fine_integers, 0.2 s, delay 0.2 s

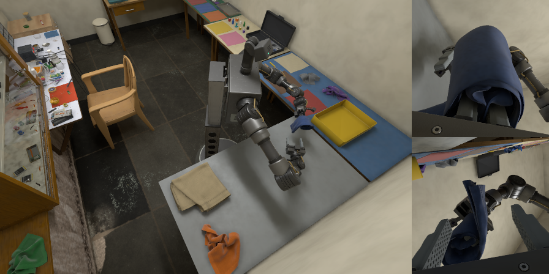R 452 -170 894, 11 99 -5, -99 11 -1, 77. L 496 -86 966, -12 -99 -1, -46 5 89, 8. Base. Camera -115 -977 2038, -3 56 -83, 100 7 1
45190,-16965,89397,-11657,12956,11006,7697,49571,-8604,96595,15136,-4651,2793,781,0,0,0

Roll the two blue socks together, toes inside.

46036,-14727,88821,-11491,12881,11051,7749,49572,-8604,96600,15135,-4652,2795,882,0,0,4
